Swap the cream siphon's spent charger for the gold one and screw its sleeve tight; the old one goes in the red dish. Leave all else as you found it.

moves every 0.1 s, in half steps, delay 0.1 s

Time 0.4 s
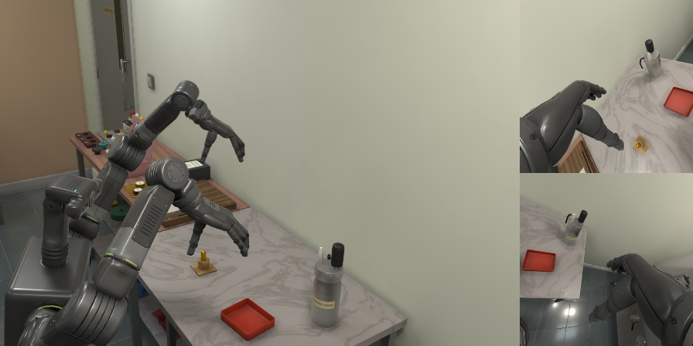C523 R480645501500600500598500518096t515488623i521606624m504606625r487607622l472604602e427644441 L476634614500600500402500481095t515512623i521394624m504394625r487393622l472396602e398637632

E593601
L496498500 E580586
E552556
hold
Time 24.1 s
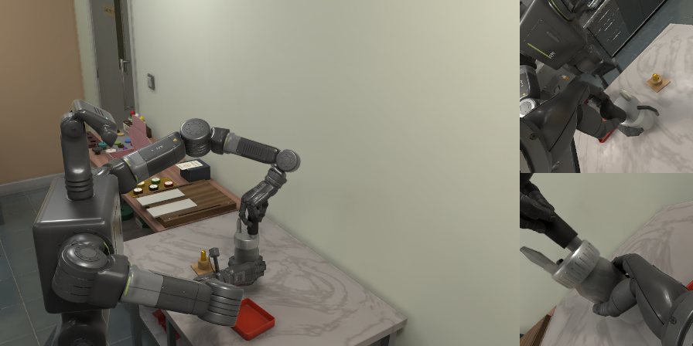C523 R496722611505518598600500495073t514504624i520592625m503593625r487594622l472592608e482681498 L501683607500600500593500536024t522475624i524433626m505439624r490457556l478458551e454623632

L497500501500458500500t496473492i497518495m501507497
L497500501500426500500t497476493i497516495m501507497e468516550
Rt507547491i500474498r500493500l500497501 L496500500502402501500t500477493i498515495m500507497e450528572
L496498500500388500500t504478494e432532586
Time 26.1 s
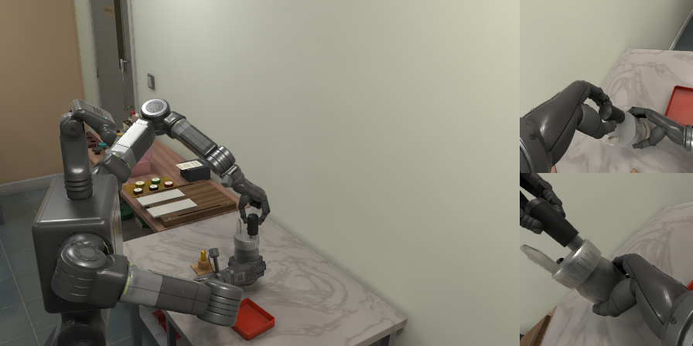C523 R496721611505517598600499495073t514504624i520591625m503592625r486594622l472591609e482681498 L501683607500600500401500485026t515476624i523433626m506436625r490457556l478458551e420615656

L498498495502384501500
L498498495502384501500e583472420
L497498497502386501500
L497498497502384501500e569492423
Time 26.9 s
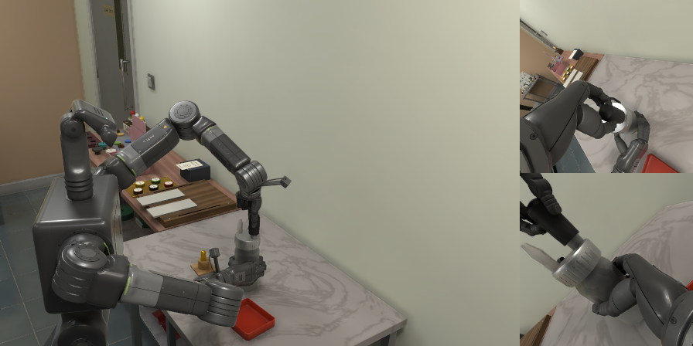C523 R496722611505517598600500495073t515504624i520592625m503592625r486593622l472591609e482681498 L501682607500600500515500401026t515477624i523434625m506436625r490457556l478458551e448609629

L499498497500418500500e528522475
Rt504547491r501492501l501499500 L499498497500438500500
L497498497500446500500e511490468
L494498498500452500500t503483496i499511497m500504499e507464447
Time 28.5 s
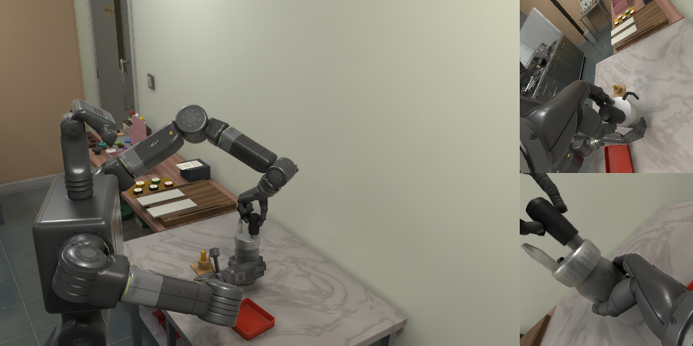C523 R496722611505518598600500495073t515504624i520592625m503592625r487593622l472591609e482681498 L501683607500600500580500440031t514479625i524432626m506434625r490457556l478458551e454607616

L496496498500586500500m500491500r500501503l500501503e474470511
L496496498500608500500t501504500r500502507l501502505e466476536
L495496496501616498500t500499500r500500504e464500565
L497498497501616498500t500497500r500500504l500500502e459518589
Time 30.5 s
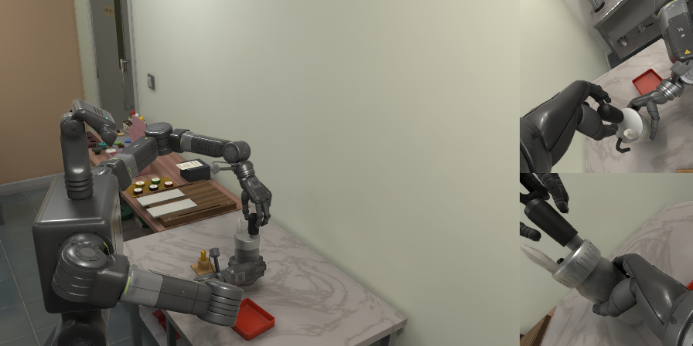C523 R496722611505518598600500495073t514504624i520592625m503592625r487594622l472592608e482681498 L501683607499600500439499580043t515483625i524424626m506424625r490460566l479461560e420638663

L498496495499620497500
L498498495501620498500
L498498495500620500500e590494429
Re500496504 L498496495502618501500
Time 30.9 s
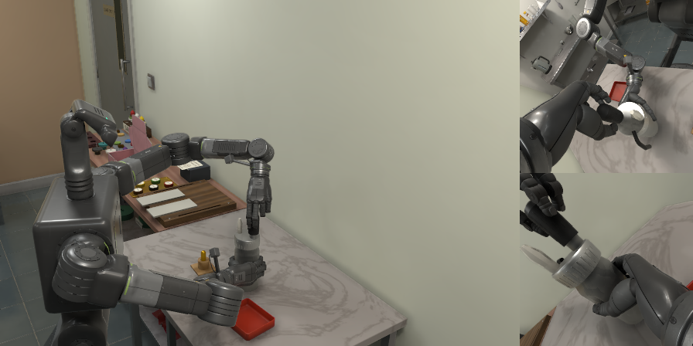C523 R496722611505518598600500495073t514504624i520592625m503592625r487594622l472592608e482681498 L501683607500600500516500599043t515483625i524424626m506424625r490460566l479461560e436643655

L499496497503618499500
L497494497503612499500e561464426
L497500497503602499500e544434430
L498494499503598499500e532410429
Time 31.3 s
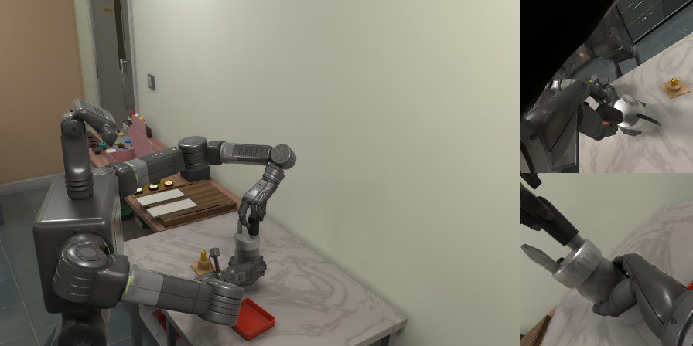C523 R496722611505517598600500495073t514504624i520592625m503593625r487594622l472592608e482680498 L501683607500600499582501557043t515483625i524424626m506424625r490460566l479461560e451639640

L498496499503604499500e520416430
L496494498503602499500e514438445
Rt506546491 L496498498502568501500
hold
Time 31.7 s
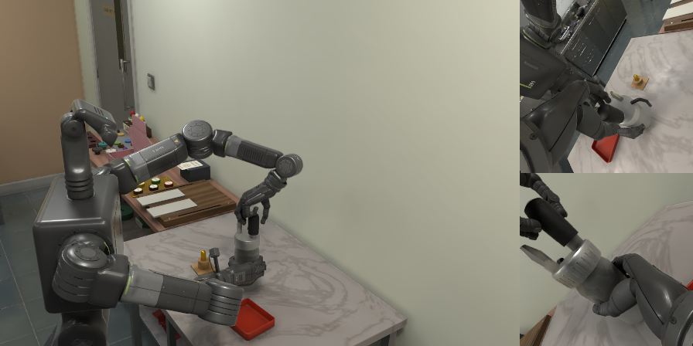C523 R496722611505517598600500495073t514504624i520592625m503593625r487594622l472592608e482680498 L501683607500600500599500489043t515483625i524424626m506424625r490460566l479461560e456623628

hold
L499498497
hold
L498496495
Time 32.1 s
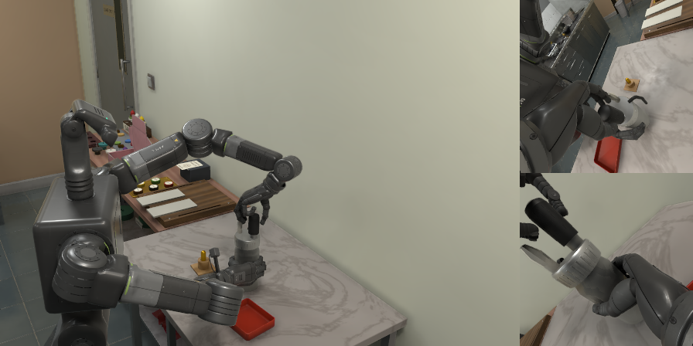C523 R496722611505518598600500495073t515504624i520592625m503592625r487594622l472592608e482680499 L501683607500600500598500478043t515483625i524424626m506424625r490460566l479461560e456622627

hold
L498496495
hold
hold
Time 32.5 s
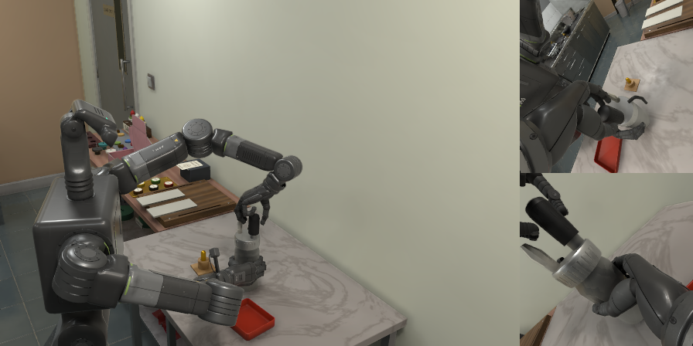C523 R496722611505517598600500495073t515504624i520592625m503593625r487594622l472592608e482680498 L501682607500600500598500478043t515483625i524424626m506424625r490460566l479461560e456622626

Lt500499500i499501500m500501500
L499498497500498500500t500495500i499506500m500505500
L499498497500494500500
L497498497500480500500t500495500i500506500m500505500
L497496497501460498500t500495500i500506500m500505500e498502506
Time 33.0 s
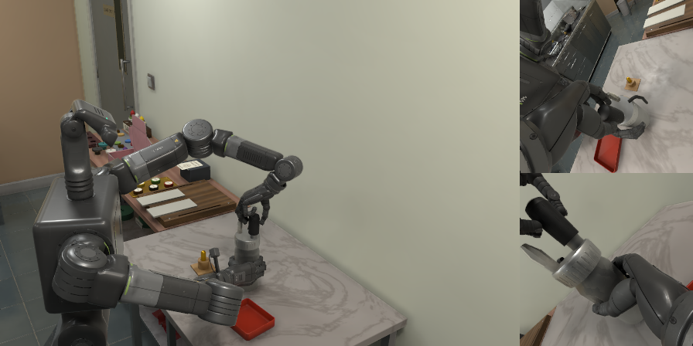C523 R496722611505517598600500495073t515504624i520592625m503593625r487594622l472592608e482680499 L501683607500600500598500481035t515479625i523429626m506428625r490460566l479461560e456622626

L496496498499428497500t499500500i500506500m500505500
L498496499498402499500t500501500i500503500m500505500e482508534
L496498498500386500500i500500499m500505500
L499496497500382500500t502492499i500502499m500501499e456518568
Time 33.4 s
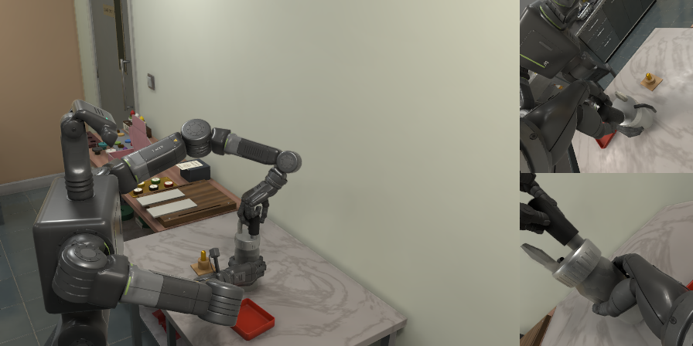C523 R496722611505517598600500495073t515504624i520592625m503593625r487594622l472592608e482680499 L501683607500600500594500534030t514479625i524434626m506433626r490460566l479461560e454623630

L497496497500382500500t502485497i499506498m500503498r500500498l500500498e440532586
L496496498498382499500t503479495i499509498m500506497r500500497e430534590
L496496498500382500500i499510498m500508497l501500497
L497496497500382500500r500500497
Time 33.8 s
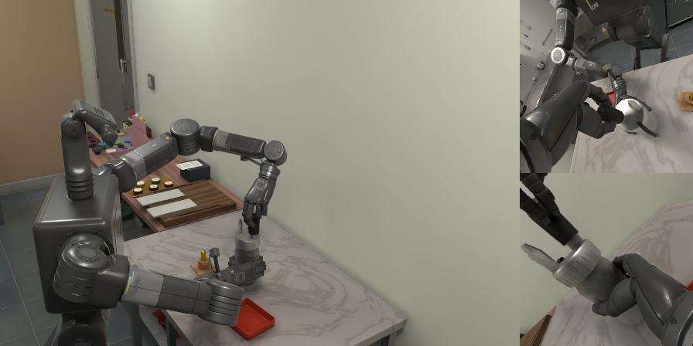C523 R496722611505518598600500495073t515504624i520592625m503593625r487594622l472592608e482680498 L501682607500600500539500592027t514476624i524433625m506432625r490460564l479461558e443628646

L498496495501382498500r500500497l501499497e409484557
L496496494501382498500r500500497
L495496496499394497500r500500497l500500498e423464529
L497496497499402497500r500500497l500500498
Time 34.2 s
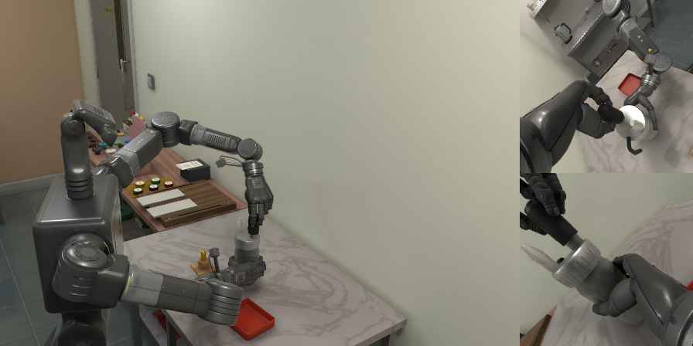C523 R496722611505518598600500495073t515504624i520592625m503593625r487594622l472592608e482680498 L501682607499600500459499591027t514476624i524434626m507432625r490460561l479460555e426626658

L497496497501414498500
L498496495501424498500
L498496495501432498500t503483496i498510497r499499498l500499498e486428470
L498496495500434500500e495424461
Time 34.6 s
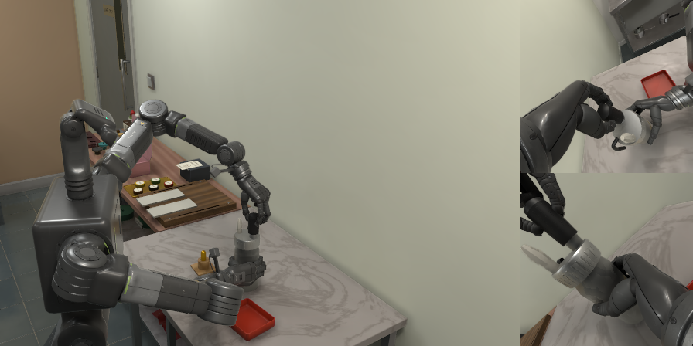C523 R496722611505518598600500495073t514504624i520592625m503593625r487594622l472592608e482680498 L501682607500600500416500554027t514475624i524434626m507432625r491460558l479460553e416616658

L497496497502434501500e505442463
L497496497500432500500r500498499l500499499e509472478
L496496498500430500500e515494489
Rt505546491i500473498m501486498l499500500 L496498498500424500500e528512494
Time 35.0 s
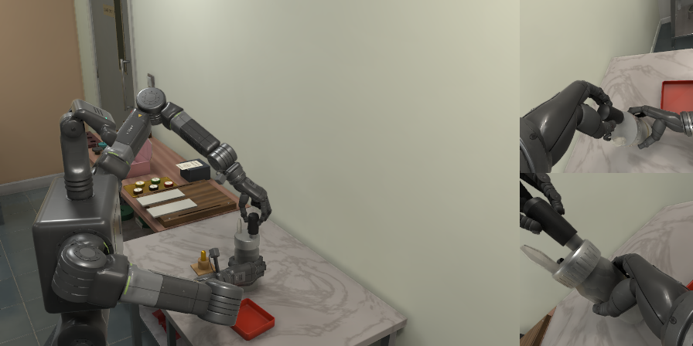C523 R496722611505517598600500495073t514504624i520592625m503593625r487594622l472592608e482680498 L501682607500600500401500511027t514476624i524434625m507433625r490458556l478459551e416604652

L499498497500406500500e551526491
L500496496500390500500e575536481
L500496496500382500500e588524461
L498496495500380500500
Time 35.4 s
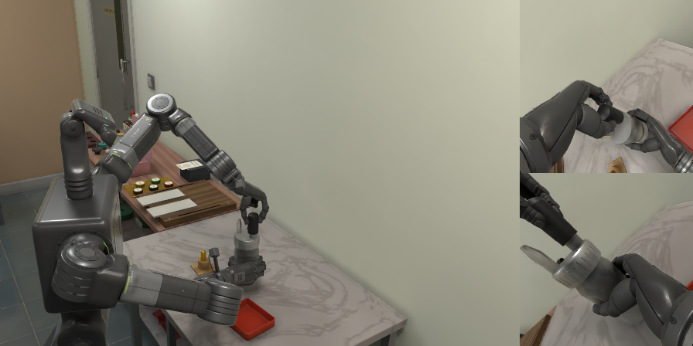C523 R496722611505518598600500495073t514504624i520592625m503593625r487594622l471592608e482680498 L501682607500600500415500447027t514476624i524434625m507433625r490457556l478458551e426608650

L498496495500382500500
L495496496500382500500e572492420
L495496496499382502500e563496422
L496494498499382502500e554500427
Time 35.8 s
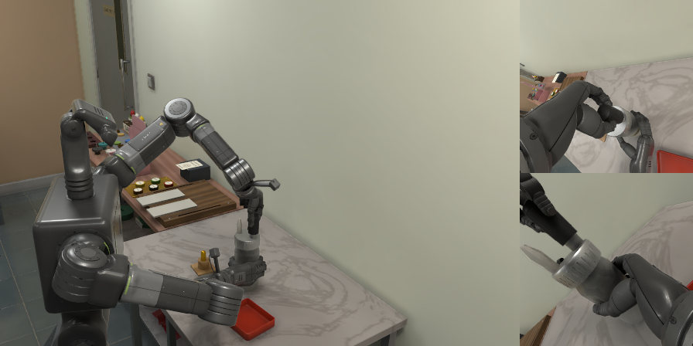C523 R496722611505517598600500495073t514504624i520592625m503593625r487594622l471592608e482680498 L501682607501600500481500402027t514476624i524434625m507433625r490457556l478458551e442608636

L499492497500382500500
L499492497500390500500
L497492497500410500500
L497492497500426500500e520514478
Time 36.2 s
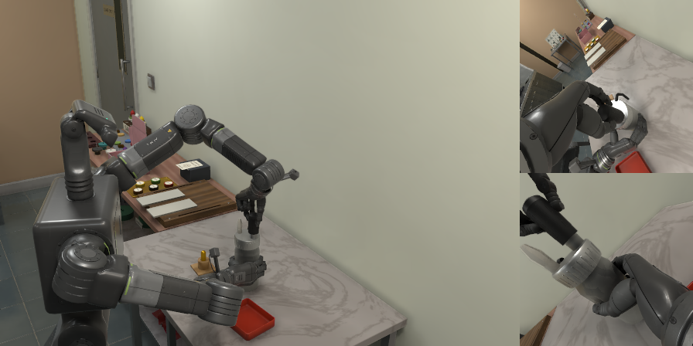C523 R496721611505517598600500495073t514504624i520592625m503593625r487594622l471592608e482680499 L501682607500600500557500418027t514476624i524434625m507433625r490457556l478458551e451610625

L495494496500436500500e512480455
L497492497500454500500e506466450
L499490497501478498500e500476470
hold
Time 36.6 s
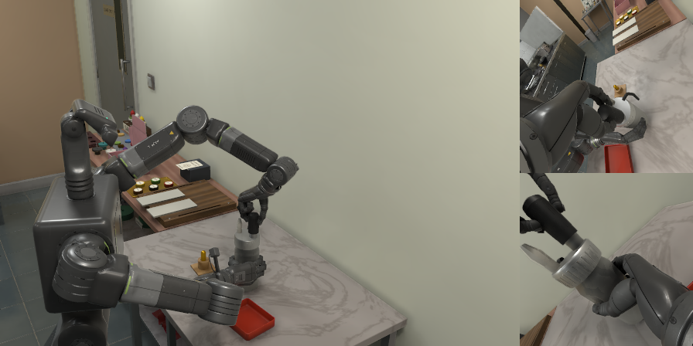C523 R496721611505517598600499495073t515504624i520592625m503593625r487594622l471592608e482680498 L501681607500600500584500445027t514476624i524434625m507433625r490457556l478458551e454608617

hold
hold
L497494497500502500500t502488497i499507498m500505498
L498494495500504500500t500497500i500502500m500501500
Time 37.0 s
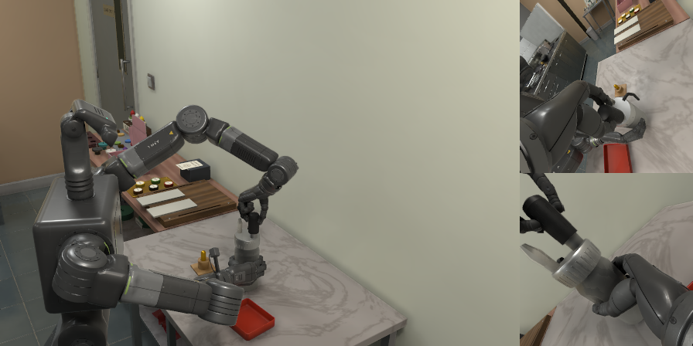C523 R496721611505518598600500495073t515504624i520592625m503593625r487594622l471592608e482680499 L501681607500600500584500446027t514476624i524434625m507433625r490457556l478458551e454608616

L498494495500508500500t500501500i500499500m500499500
L497494497500512500500t500501500i500499500m500498500
L497494497500524500500t500501500i500498500m500498500
Rl501500500 L497496497500540500500t500502500i500498500m500497500
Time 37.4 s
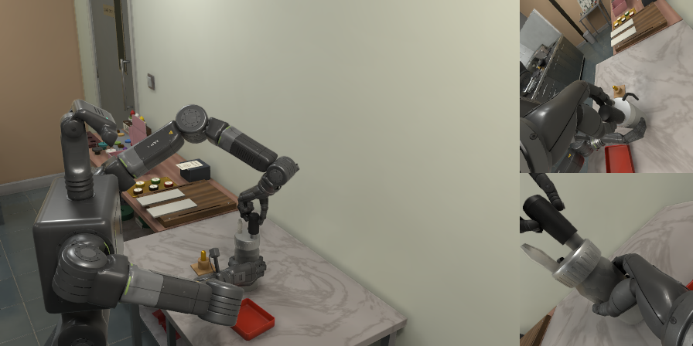C523 R496722611505518598600500495073t515504624i520592625m503593625r487594622l471592608e482680498 L501681607500600500580500440031t515478625i524432626m507431625r490457556l478458551e454607616

L497496497500570500500t500506500i500492500m500494500r500501502l500501501
L496498498500598500500t500505500m500494500r500503503l501502505e469468517
L496498498500614500500t500503500r500502506l500501504e460478544
L497498497500616500500r500501504l501502504e457500571
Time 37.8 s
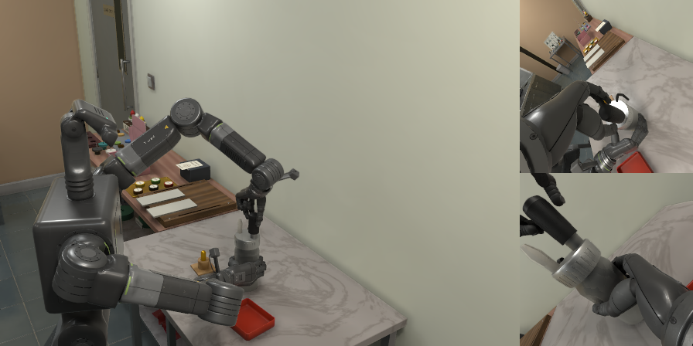C523 R496722611505518598600500495073t515504624i520592625m503593625r487594622l472592608e482680499 L501681607500600500538500407042t515483625i524425626m507425625r490460559l478460553e450603619

L497498497500616500500r500500503l500501504e456520590
L498496499501616498500r500500502l501501504e448532598
L498496499501616498500r500500502
L499498497501614498500r500500502
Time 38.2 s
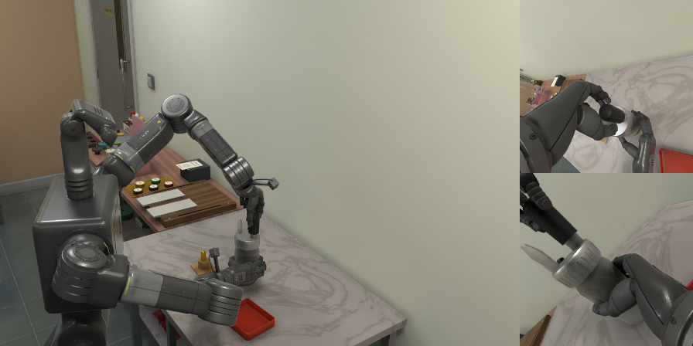C523 R496722611505518598600500495073t515504624i520592625m503593625r487594622l472592608e482680499 L501681607500600500458500409044t515483625i524424626m507424625r490460563l479461558e440605635

L498496495500616500500r500500502e425534581
Rl500501500 L498496495500614500500r500500502l500500501e422554584
L499496497500608500500
L498500499500600500500
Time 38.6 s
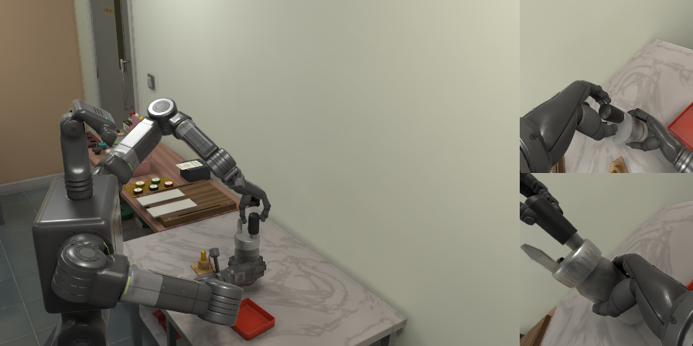C523 R496722611505517598600500495073t515504624i520592625m503593625r487594622l472593608e482680498 L501681606500600500406500467044t515483625i524424626m507424625r490460565l479461559e426613652

L500498500498596499500
L500498500498588499500
L501496498498586499500
L499498497500584500500e502556516
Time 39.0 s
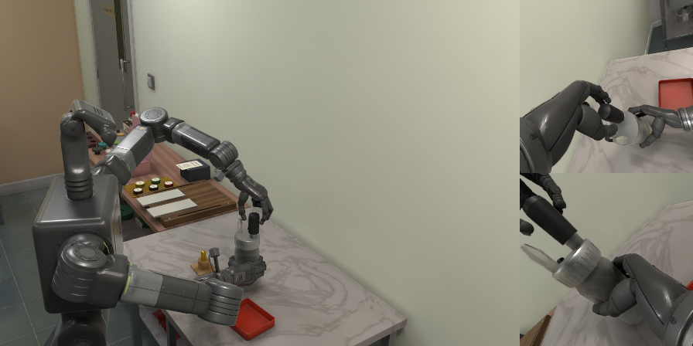C523 R496722611505518598600500495073t514504624i520592625m503593625r487594622l472593608e482680498 L501681607500600500405500531044t515483625i524424626m507424625r490460566l479461560e416623661

L499498497500584500500e517568511
L496500498500590500500e531576504
L499498497500598500500
L497498497500608500500
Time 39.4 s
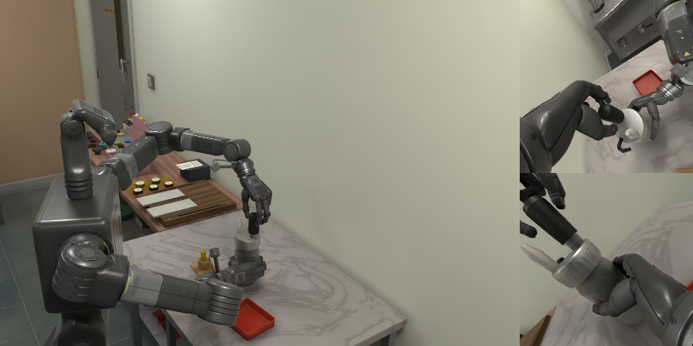C523 R496722611505517598600500495073t514504624i520592625m503593625r487594622l472593608e482680498 L501681607499600500440500580044t515483625i524424626m507424625r490460566l479461560e419635663

L498496495499614497500t500499500
L498496495499618497500
Rl499500500 L500498496501618498500e592502436
L497498497502618501500e589490427
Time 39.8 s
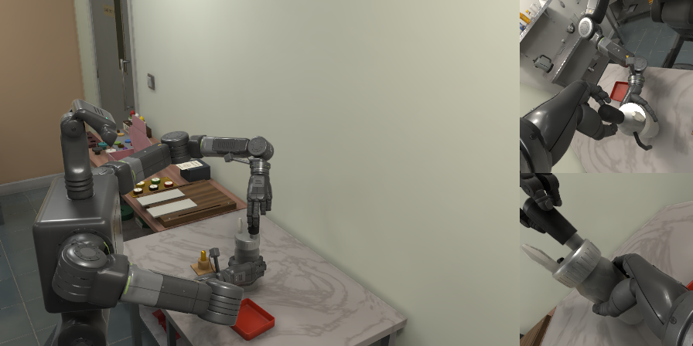C523 R496722611505517598600500495073t515504624i520592625m503593625r487594622l472593608e482680498 L501681607500600499514501599043t515483625i524424626m507424625r490460566l479461560e434641656

L497496497502618501500
L497498497503616499500e572480422
L497496497503606499500e552446426
L499496497503598499500e537418427
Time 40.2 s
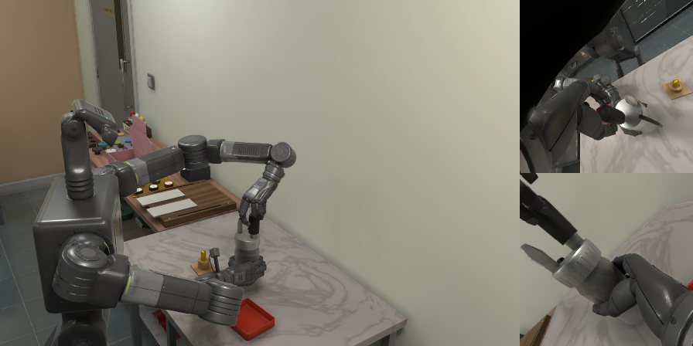C523 R496722611505517598600500495073t515504624i520592625m503593625r487594622l472592608e482680498 L501681606500600499581501558043t515482625i524424626m507424625r490460566l479461560e450639642

L498494499503596499500e526410426
L498496499503604499500e517424433
L496496498503592499500e508450454
L497496497500554500500
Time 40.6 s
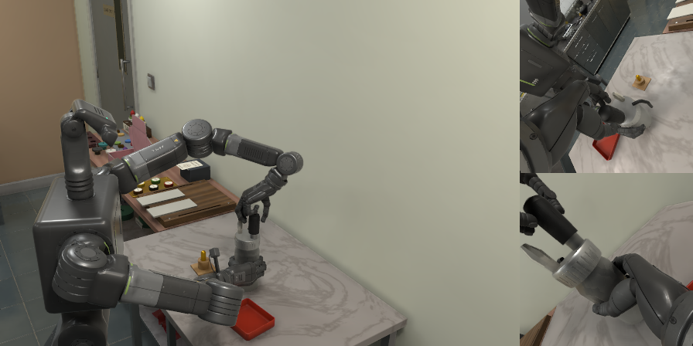C523 R496722611505517598600500495073t515504624i520592625m503593625r487594622l472592608e482680498 L501681607500600500600500492043t515482625i524424626m507424625r490460566l479461560e456623628

L498498499500518500500
hold
hold
hold
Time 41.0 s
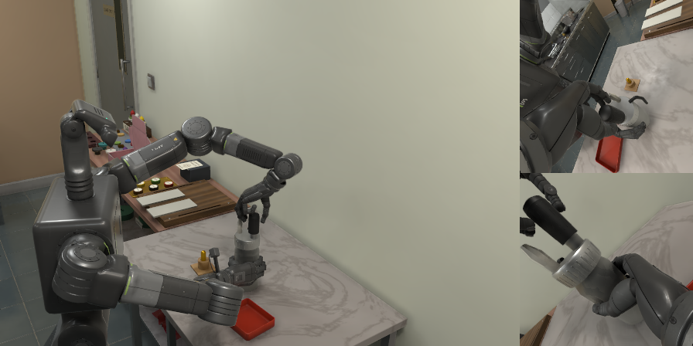C523 R496722611505518598600500495073t515504624i520592625m503593625r487594622l472592608e482680499 L501681607500600500597500478043t515482625i524424626m507424625r490460566l479461560e456620626

hold
L497500497500498500500t500494500i500506500m500505500
L497504497500494500500
L499502497500480500500t500494500i500506500m500505500
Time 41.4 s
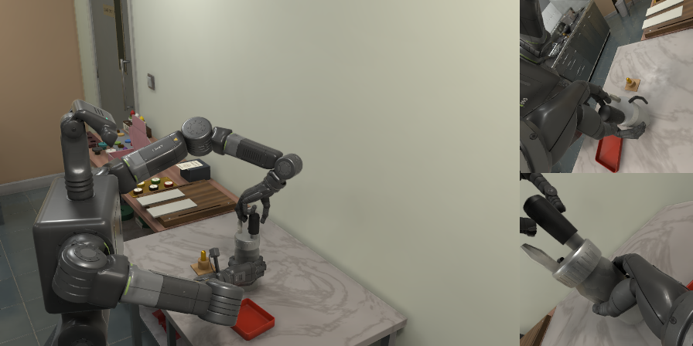C523 R496722611505517598600500495073t515504624i520592625m503593625r487594622l472592608e482680498 L501681607500600500598500479038t515480625i524427626m507426625r490460566l479461560e456620626

L499500497501460498500t500494500i499507500m500505500
L496498498501428498500t500500499i500506500m500505500e492508520
L496498498500400500500i500502500m500505500
L498498499500384500500t502491498i499503499m500502499l500500499
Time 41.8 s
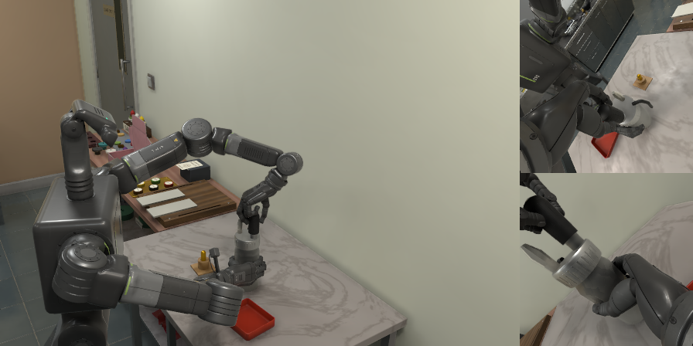C523 R496722611505517598600500495073t515504624i520592625m503593625r487594622l472592608e482680499 L501682607501600500599499514030t513478625i524433626m507432626r490460566l479461560e455622628

L498498499500382500500t503483497i499505498m499504498r500500497l500500498e456528575
L496496498500382500500t503479495i499509497m499506497l501500497e440532588
L497496497498382499500m499508497r500500497
L497496497498382499500t503483496i498510497r500500497l501499497e417526585
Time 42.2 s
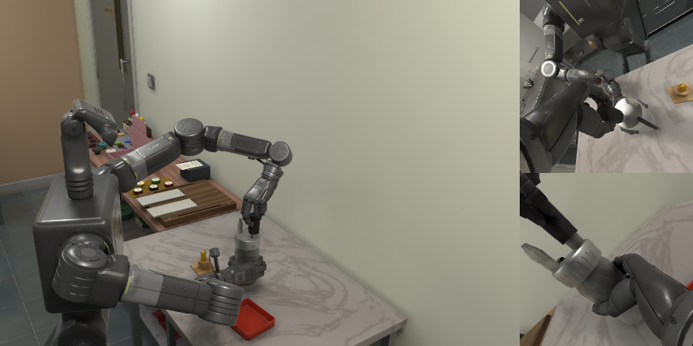C523 R496722611505518598600500495073t515504624i520592625m503593625r487594622l472592608e482680498 L501682607500600501557500582027t514474624i524433625m506431625r490460563l479461557e447626641

L497496497501382498500r500500497
Rt503546491i501472499 L497496497501382498500r500500497l500500498e407494561
L497496497501384498500r500500497l500500498
L498496495498392499500
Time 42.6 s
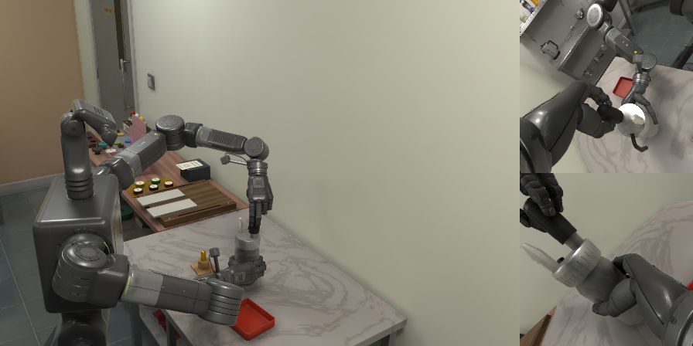C523 R496722611505518598600500495073t515504624i520592625m503593625r487594622l472592608e482680498 L501682607500600501478499598027t514474624i524433625m506431625r490460560l479461555e430628656

L498496495498402499500r500499498l500499498e442462515
L500496496498410499500
L497496497499420497500
L498496495499428497500r499499499l500499499e482440480
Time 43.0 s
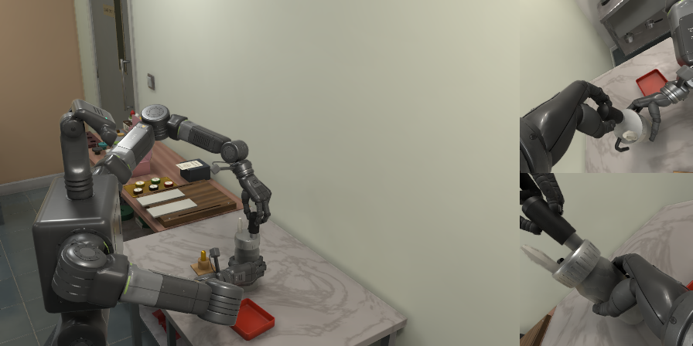C523 R496722611505518598600500495073t514504624i520592625m503593625r487594622l472592608e482680498 L501682607500600500423500563027t514475624i524433625m506432625r490459558l479460553e418620660

L497496497500430500500e493444475
L499496497500428500500e506468481
L499496497500426500500r500499499l500499499e515496491
L499496497500424500500e526512496
